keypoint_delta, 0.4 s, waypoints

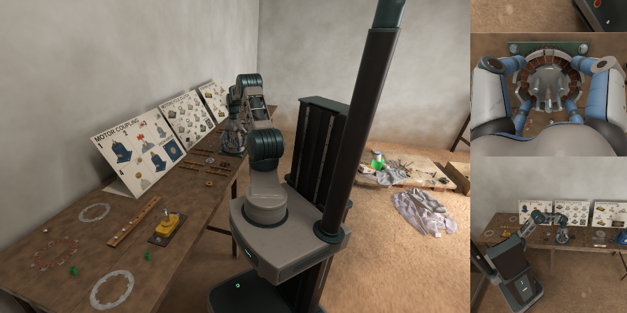R -10 572 1184, 0 100 0, -90 0 -44, 109, tips 0 -65 157, 64 0 157, 0 64 158, -65 0 158. Base. Camera 617, 0 49 87, 100 1 0

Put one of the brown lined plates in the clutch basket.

R500470500507500504493500496t500498500i501500500m500502500r500500500 B501500499
